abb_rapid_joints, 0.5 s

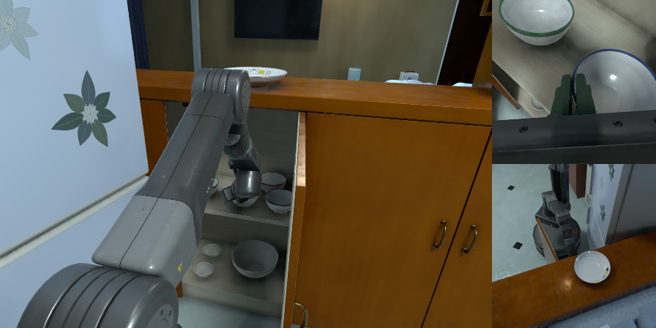R joints -46 75 53 84 27 -120, 529 618 64, 15 80 -58, 98 -3 21, 5. Torso joints 232. Camera 72 -262 634, 46 78 -41, 86 -50 1
MoveAbsJ [-45.7,74.5,52.9,84.4,27.3,-119.9], vmax, fine, tool0;
g_MoveTo 5.0;
Set_torso [231.8];

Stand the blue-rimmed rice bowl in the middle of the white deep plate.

MoveAbsJ [-46.0,71.8,54.3,82.1,27.2,-117.2], vmax, fine, tool0;
g_MoveTo 0.0;
